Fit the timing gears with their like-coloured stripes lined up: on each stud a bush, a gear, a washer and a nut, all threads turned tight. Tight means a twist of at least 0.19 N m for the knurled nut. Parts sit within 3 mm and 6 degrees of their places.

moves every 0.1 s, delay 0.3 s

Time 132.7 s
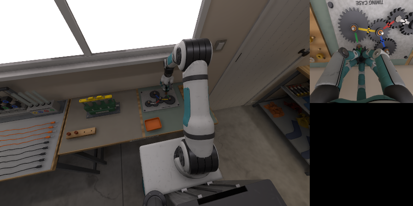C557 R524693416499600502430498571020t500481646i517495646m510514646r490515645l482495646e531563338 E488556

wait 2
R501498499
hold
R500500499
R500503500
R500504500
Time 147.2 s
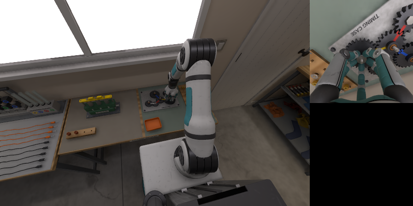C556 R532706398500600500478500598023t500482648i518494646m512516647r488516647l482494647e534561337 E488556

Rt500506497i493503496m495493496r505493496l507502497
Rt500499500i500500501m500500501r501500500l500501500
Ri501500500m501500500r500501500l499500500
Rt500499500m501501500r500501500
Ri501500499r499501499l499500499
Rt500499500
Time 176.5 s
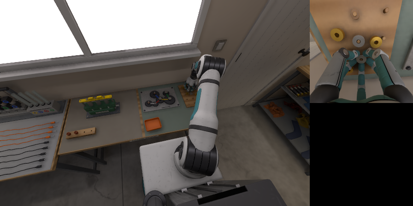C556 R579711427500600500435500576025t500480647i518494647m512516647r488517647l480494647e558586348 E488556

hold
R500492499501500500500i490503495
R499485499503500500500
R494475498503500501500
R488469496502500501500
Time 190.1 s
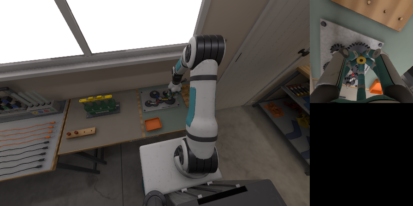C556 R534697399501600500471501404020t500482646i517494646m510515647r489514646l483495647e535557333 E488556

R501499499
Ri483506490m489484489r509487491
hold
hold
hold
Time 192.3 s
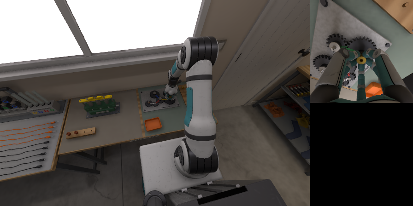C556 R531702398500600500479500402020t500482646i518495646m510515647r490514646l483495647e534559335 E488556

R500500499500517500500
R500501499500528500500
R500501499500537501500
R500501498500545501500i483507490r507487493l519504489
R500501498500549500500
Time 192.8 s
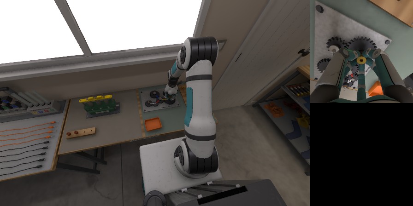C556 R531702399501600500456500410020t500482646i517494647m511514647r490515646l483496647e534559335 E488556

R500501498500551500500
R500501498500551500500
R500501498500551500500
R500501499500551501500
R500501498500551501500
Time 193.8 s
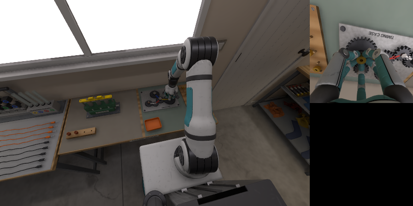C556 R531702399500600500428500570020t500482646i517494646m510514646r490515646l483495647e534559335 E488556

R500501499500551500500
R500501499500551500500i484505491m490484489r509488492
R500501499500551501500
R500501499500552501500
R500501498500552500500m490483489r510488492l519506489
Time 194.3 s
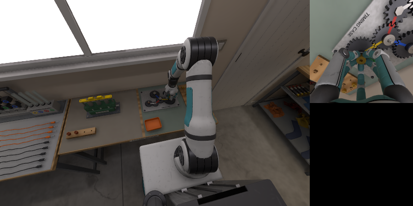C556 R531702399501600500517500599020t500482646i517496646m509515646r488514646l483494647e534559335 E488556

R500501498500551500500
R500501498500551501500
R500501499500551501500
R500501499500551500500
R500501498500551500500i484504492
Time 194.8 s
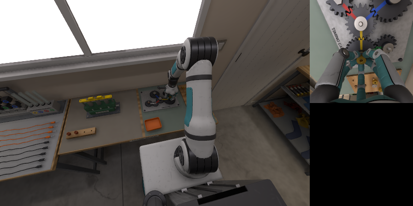C556 R531702399500600500591500541020t500482646i517495646m510515646r489515646l483495647e534559335 E488556

R500501498500551500500
R500501498500552500500
R500501499500552500500
R500501499500550500500
R500501498501545500500
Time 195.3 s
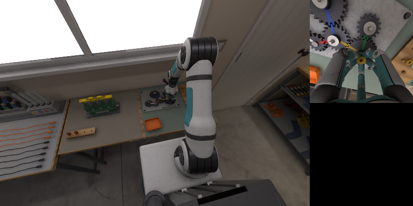C556 R531702399500600500585500448020t500482646i517495647m510515647r489515646l483495647e534560335 E488556

R500501498501537500500
R500501499500521500500
hold
hold
R501499499
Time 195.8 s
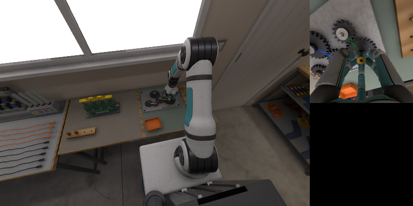C556 R531702399500600500530500405020t500482646i517495647m511515647r490515646l483495647e534559335 E488556

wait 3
R500500499500501500500t501511494i486505492m490486490r507489493l517504491
R500501499t500505497i494502497m496494496r503495497l507502496
R500501498500495501500t500499500i500499500m500500501r499500500l499500500
R500501498500486501500m500501500
R500501499500470500500i500499500r500501500l499500500
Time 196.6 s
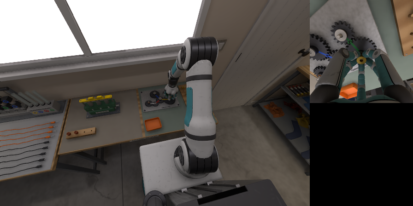C556 R531702399501600500528500404020t500482646i517495647m511515647r490515646l483495647e534559335 E488556

R500501499500455500500t500499500i500500499m501500499r500501500l499500500
R500500499500450500500t500498500i502499500m502501500r499502500l498500500
R501499499500449500500t500496499i504499499m503502499r498504499l496499499
R501499499500448500500t500497500r498503500l497499500
R501499499500448500500m502503500l497499500
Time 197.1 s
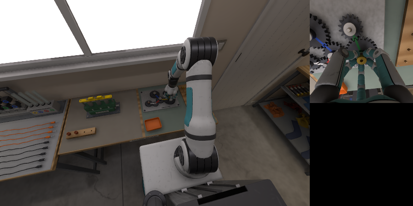C556 R531703398500600500573500432025t500480646i520494647m512517647r488516647l481494647e534560335 E488556

R500499499500449500500m501502500l498499500
R500499499500449500500
R501499499500449500500t500499500
R501499499500448500500l500499500
R501499500500448500500
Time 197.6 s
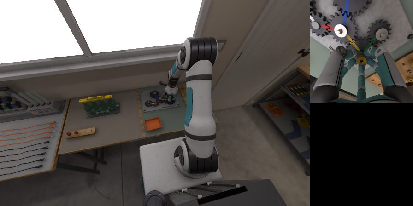C556 R531703398500600500597500524032t500476646i523493646m514520647r486519646l477493647e534560335 E488556

R501499500500449500500
R501499499500449500500
R500500499500449500500
R500499499500449500500
R501499499500448500500
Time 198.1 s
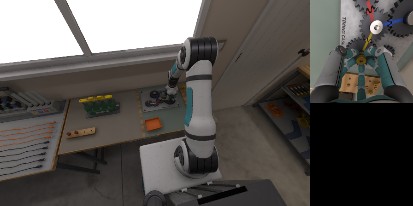C556 R531703398500600500534500594033t500475646i523493646m514520646r486519646l477492646e534559335 E488556

R501499499500448500500
R500500499500449500500
R500499499500449500500
R501499499500448499500
R501499500500448499500
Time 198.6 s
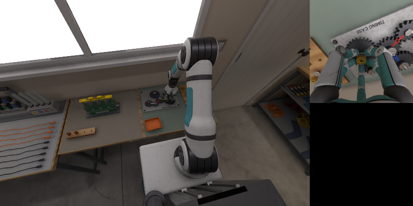C556 R531703398500600500440500580033t500475646i523493646m514520646r486519646l477492646e534560335 E488556

R500499499500449500500
R501499499500449500500
R501499499500449500500
R501499499500449500500
R501500499500448500500
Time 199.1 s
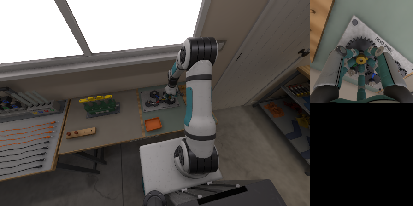C556 R531703398500600500400500494033t500475646i523493646m514520646r486519646l477492646e534560335 E488556

R501500499500448500500
R500499499500453500500
R500499499500459500500
R501499499500473500500
R501499500500489500500
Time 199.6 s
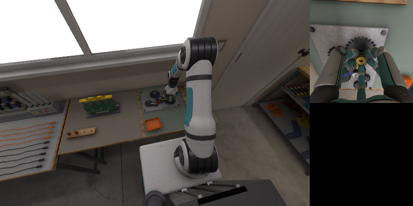C556 R531703398500600500450500413033t500475646i523493646m514520646r486519646l477492646e534560335 E488556

hold
hold
R500498499500502500500
R500497499500504500500t500503500i497501500m498497500r502497500l503501500
R501498499500508500500t500504500i496501500m498496500r502496500l504502500
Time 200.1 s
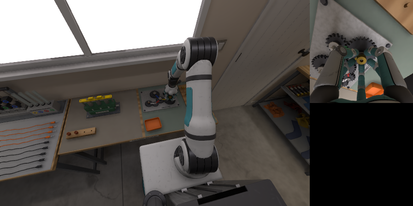C556 R531703398500600500481500402033t500475646i523493646m514520646r486519646l477492646e534560335 E488556

R501499499500516500500t500504500i496501500m497496500r503496500l504502500
R501499499501531500500t500504500i495501500m497496500r503496500l505502500
R501499499501544500500t500504500i495501500m497496500r503496500l505501500
R500500499500550501500t500499500i498501500m497496500r501498500l505501500
R500500499500551501500t500503499i496502498m497497498r502496498l505501498
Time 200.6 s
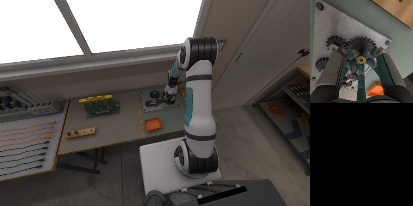C556 R531702398500600500461500408025t500479646i520493647m512517647r488516647l480494647e534559335 E488556

R501500499500551500500t500508496i489504494m493492494r506490494l511503494
R501500499500551500500t500513493i483506490m490487490r510485490l517505489
R501500499500551500500t500513493i483507489m489486489r510485489l518505488
R501499498500552500500m490486490
R500499498500552500500i484506490
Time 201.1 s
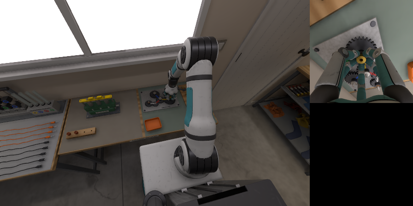C556 R531702398500600500402500479021t500480647i518494647m511515647r490515647l482495647e534559335 E488556

R500499498500551500500
R500499498500551501500m491487491
R500499498500551501500
R500499498500551500500
R500499498500551500500
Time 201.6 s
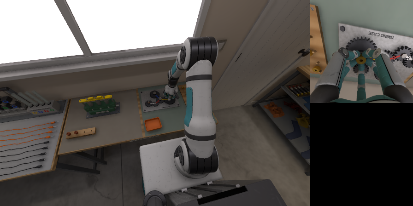C556 R531702398500600500428500570020t500481646i517494646m510514646r490514646l482495646e534559335 E488556

R500499498500551501500i485505491l519503490
R500499498500551501500
R500499498500551500500
R500499498500552500500
R499499498500552501500
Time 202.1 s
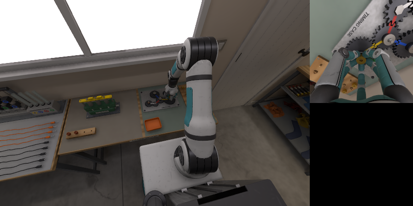C556 R531703398500600500518500598020t500481646i517494646m510515646r490514646l482495646e534559335 E488556

R499499498500551501500
R499499498500551500500
R499499499500551500500
R499499499500551500500t500511494m490486490r509484489
R499499499500551500500
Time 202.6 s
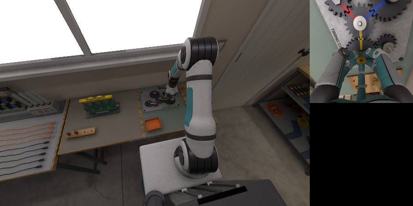C556 R531703398500600500592500539020t500482646i518494646m510515646r490515646l483495646e534560335 E488556

R499499499500551500500
R499499499501551500500
R499499499501551500500
R499499499500547501500
R500499499500541501500
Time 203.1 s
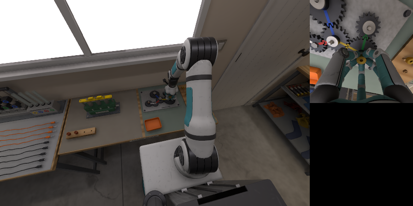C556 R531703398500600500584499446020t500481646i518494646m511515646r490514646l483495646e534560335 E488556

R500499499500527500500
R500499499500511500500
hold
hold
R500499499500501500500t500508496i489503494m493491494r506490494l512503493
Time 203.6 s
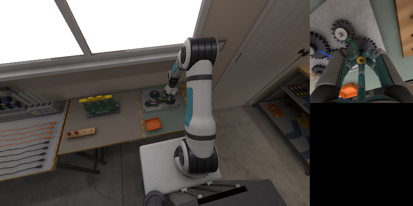C556 R531703398500600500529500404020t500481646i518494646m511514646r490514646l483495646e534560335 E488556

Rt500502499i497501499m498498499r501498499l503501499
R500499500500495500500t500499500i501500500m500501500r500501500l499500500
R500499500500485500500
R500499499500469500500t500499500m501500500r500500499
R500499499500455500500t500499500i500499500r500500499l499500500
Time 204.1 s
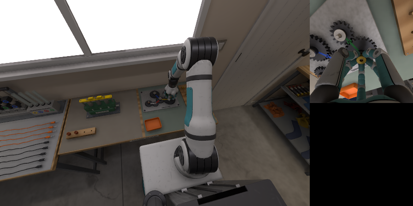C556 R531703398500600500527500404021t500481646i518494646m511515646r490515646l482495646e534560335 E488556

R500499499501450500500t500497500i502498500m502501500r498502500l497499500
R500499500501449500500i502498499m502501499r498503500
R501499500500449500500t500499500m502501499
R501499499500448500500r499501500
R501499499500448500500
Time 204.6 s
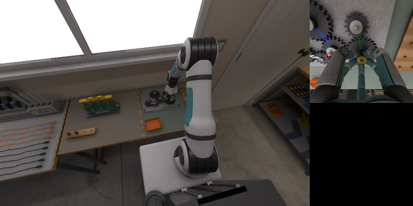C556 R531703398500600500585500447027t500478646i521493647m513518647r488517646l480494646e534559335 E488556

R501499499500449500500t500499500m500501500r499501500l498499500
R501500499500449500500i501500501
R501500499500449500500m500501501r499501501
R500499499500448500500
R500499499500448500500
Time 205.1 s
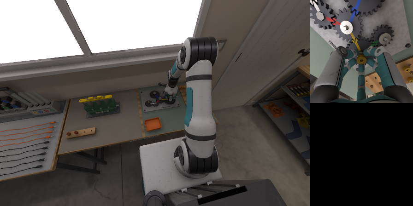C556 R531702398500600500591500542030t500477646i522492646m514518646r487519646l478493646e534559335 E488556

R501499499500449500500m500501500
R501499499500449500500
R501499499500449499500
R500499499500448499500
R500499500500448500500
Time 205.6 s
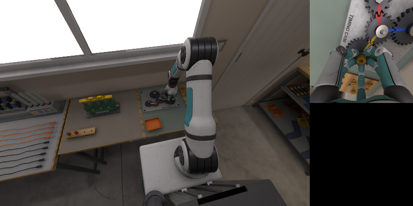C556 R531703398500600500515500599032t500476646i523492647m514519647r486519647l477493647e534559335 E488556

R501499500500449500500
R501499499500449500500
R501499499500449500500
R501499499500449500500
R500499499500448500500
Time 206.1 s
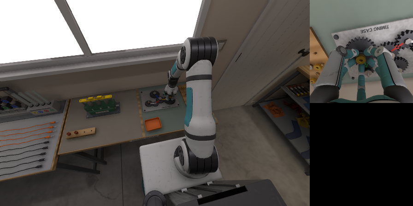C556 R531703398500600500426500567032t500476646i523492647m514520647r486519647l477493647e534559335 E488556

R500500499500448500500
R501500499500449500500
R501499499500449500500
R501499499500448500500
R500499499500448500500
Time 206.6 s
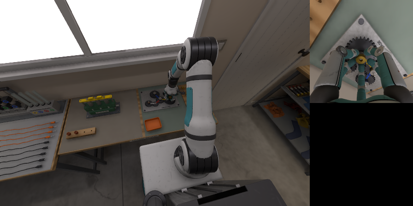C556 R531703398500600500403500475032t500476646i523492647m514520647r486519647l477493647e534560335 E488556

R500499499500453500500
R501499500501459500500
R501499500501473500500
R501499499500490500500
hold
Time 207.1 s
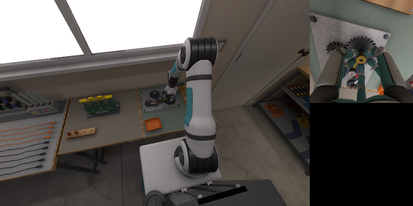C556 R531703398500600500463500407032t500476646i523492647m514520647r486519647l477493647e534560335 E488556

R501499499500500500500
Ri499501500m500499500r501499500l501500500
R500499499500501500500t500504500i496502500m498496500r503496500l504501500
R500498499500502500500i495502500m497496500r503495500l505501500
R501498499500507500500t500504500i495502500m497496500r503495500l505501500
R501499499500513500500t500504500i495502500m497496500r503495500l505501500
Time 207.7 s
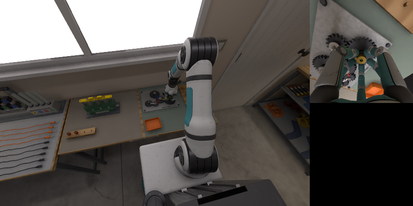C556 R531703398500600500479500402030t500477646i523493647m514519647r487519647l478493647e534560335 E488556

R500499499500526500500t500499500i499500499m497495500r504495499l505502500
R500499499500541500500t500501499i497501498m498498499r502497498l502501499
R501500499500549500500t500507497i489504494m494493495r506492494l508503495
R501500499501551500500t500513494i483506491m490489491r508487491l515504491
R501499499501551500500t500514493i481507489m489486489r510484489l518505489
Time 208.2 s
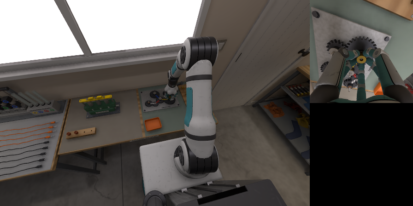C556 R531702398500600500442500419022t500479647i520493647m512515648r490514648l482494648e534559335 E488556

R501499499500551500500
R501499499500551501500l518504489
R501499499500551501500
R501499498500551500500i482505490
R500499498500551500500
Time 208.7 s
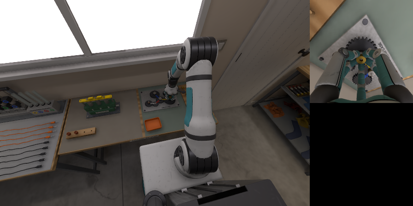C556 R531702398500600500400500503020t500481646i518494646m510514646r490514647l483495646e534559335 E488556

R500499498500551500500
R500499498500551501500
R500499498500551501500
R500499498500551500500
R500499498500551500500
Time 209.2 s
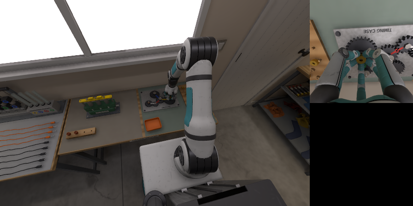C556 R531703398500600500447500585020t500481646i517494646m510514646r490514647l483495646e534559335 E488556

R500499498500551501500
R500499498500551501500i483504491m491486491r511484489
R499499498500551500500
R499499498500551500500
R499499498500551500500
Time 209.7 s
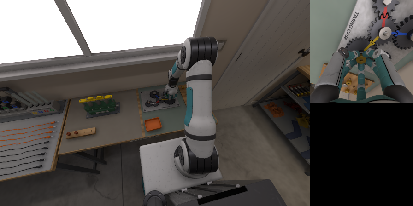C556 R532703398500600500541500591020t500481646i518495646m510514646r490514647l483495646e534560335 E488556

R499499498500551500500
R499499499500551501500
R499499499500551501500i482503490m491485490l518503490
R499499499500551500500
R499499499500551500500
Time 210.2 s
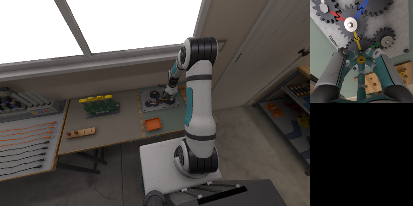C556 R532703398500600500599500517020t500481646i518495646m510514646r490514647l483495646e534560335 E488556

R499499499501551500500
R499499499501552500500
R499499500500549500500
R499499500500543500500
R499499500500531500500
